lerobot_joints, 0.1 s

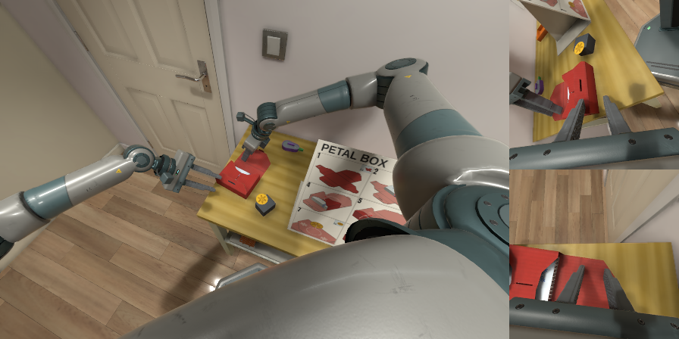R joints 79 45 -108 107 -118 52 36, 613 -197 16, 27 20 -94, 60 -80 0, 42. L joints 61 34 -85 102 -85 50 -97, 509 -27 49, -16 -68 -72, -50 68 -53, 41. Torso joints 709. Base. Head -22 55. Camera 120 -27 661, 52 -21 -83, -38 -93 0
{"right_j1.pos": 79.4, "right_j2.pos": 45.0, "right_j3.pos": -107.7, "right_j4.pos": 107.4, "right_j5.pos": -118.4, "right_j6.pos": 52.1, "right_j7.pos": 36.4, "right_grip.pos": 33, "left_j1.pos": 61.2, "left_j2.pos": 33.5, "left_j3.pos": -85.1, "left_j4.pos": 102.3, "left_j5.pos": -85.3, "left_j6.pos": 49.7, "left_j7.pos": -96.6, "left_grip.pos": 32, "t1.pos": 709.0, "forward.pos": 0.0, "left.pos": 0.0, "turn_left.pos": 0.0, "pan.pos": -22.3, "tilt.pos": 55.5}

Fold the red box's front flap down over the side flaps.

{"right_j1.pos": 78.9, "right_j2.pos": 44.7, "right_j3.pos": -107.9, "right_j4.pos": 106.9, "right_j5.pos": -118.8, "right_j6.pos": 51.8, "right_j7.pos": 36.5, "right_grip.pos": 33, "left_j1.pos": 61.6, "left_j2.pos": 31.5, "left_j3.pos": -84.8, "left_j4.pos": 99.7, "left_j5.pos": -84.6, "left_j6.pos": 50.3, "left_j7.pos": -97.3, "left_grip.pos": 23, "t1.pos": 708.6, "forward.pos": 0.1, "left.pos": 0.0, "turn_left.pos": 0.0, "pan.pos": -22.2, "tilt.pos": 55.3}
